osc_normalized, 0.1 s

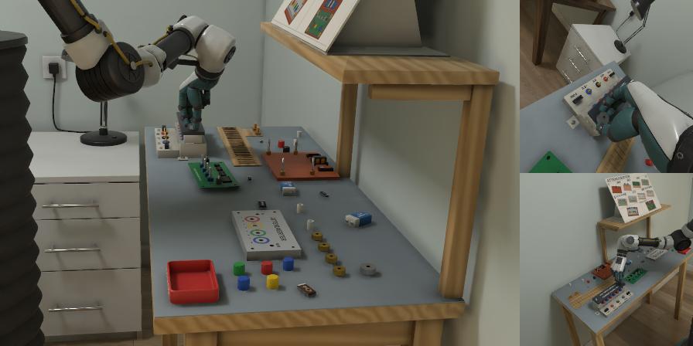R 514 -291 85, 4 -2 -100, 64 77 1, 17, tips 15 30 125, 23 62 125, 6 63 126, -10 43 56, -22 42 51. Base. Camera -916 -978 474, 90 32 -31, 35 -94 4

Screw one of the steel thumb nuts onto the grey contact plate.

[0.006, 0.004, -0.007, 0.017, 0.039, -0.264, 0.95, 0.000, 0.000, 0.000, 0.000, 0.000, 0.000, 0.000, 0.000, 0.000, 0.000, 0.000, 0.000, 0.000, 0.000, 0.000, 0.000, 0.000, 0.000]
